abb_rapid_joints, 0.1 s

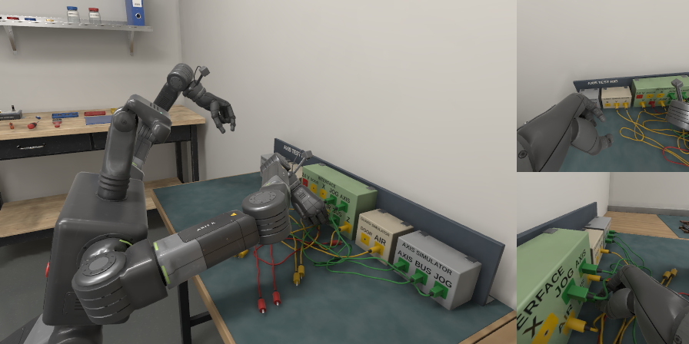R joints 118 -5 -95 63 58 -110 158, 668 3 43, 57 4 -82, 6 -100 0, 0, tips 14 39 125, 16 54 126, 6 45 63, -10 43 56, -22 42 51. L joints 150 70 -77 108 97 -99 77, 446 309 273, 21 -43 -88, -89 -45 0, 14, tips 15 -26 125, 15 -67 125, 6 -43 74, -10 -40 66, -21 -39 60. Torso joints 118. Base. Camera 167 -760 531, 32 88 -35, 94 -34 2
T_ROB_R: MoveAbsJ [117.7,-5.0,-95.2,63.2,57.8,-109.9,157.5], vmax, fine, tool0;
T_ROB_R: g_MoveTo 0.0;
T_ROB_R: Set_thumb [13.6,39.3,124.7];
T_ROB_R: Set_index [16.1,54.0,126.3];
T_ROB_R: Set_middle [6.4,44.9,62.5];
T_ROB_R: Set_ring [-10.1,43.2,55.6];
T_ROB_R: Set_little [-22.0,42.0,50.5];
T_ROB_L: MoveAbsJ [149.9,69.8,-76.6,107.9,96.9,-99.4,77.1], vmax, fine, tool0;
T_ROB_L: g_MoveTo 13.8;
T_ROB_L: Set_thumb [14.9,-26.3,124.6];
T_ROB_L: Set_index [15.3,-66.8,125.3];
T_ROB_L: Set_middle [6.3,-43.4,74.1];
T_ROB_L: Set_ring [-9.7,-40.0,65.9];
T_ROB_L: Set_little [-21.1,-39.2,59.9];
Set_torso [117.9];
Set_base [0.0,0.0,0.0];

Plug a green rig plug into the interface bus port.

T_ROB_R: MoveAbsJ [117.5,-6.0,-95.5,60.5,57.2,-108.5,156.2], vmax, fine, tool0;
T_ROB_R: Set_thumb [18.7,69.9,110.3];
T_ROB_R: Set_index [23.0,22.1,110.5];
T_ROB_R: Set_middle [6.4,45.1,63.3];
T_ROB_R: Set_ring [-10.2,43.5,55.5];
T_ROB_R: Set_little [-21.7,42.0,50.4];
T_ROB_L: MoveAbsJ [149.8,69.8,-76.7,107.8,96.8,-99.3,77.0], vmax, fine, tool0;
T_ROB_L: Set_thumb [15.4,-26.0,124.5];
T_ROB_L: Set_index [15.0,-67.4,125.3];
T_ROB_L: Set_middle [6.2,-43.4,74.2];
T_ROB_L: Set_little [-21.3,-39.7,59.3];
Set_base [-0.1,0.0,0.0];
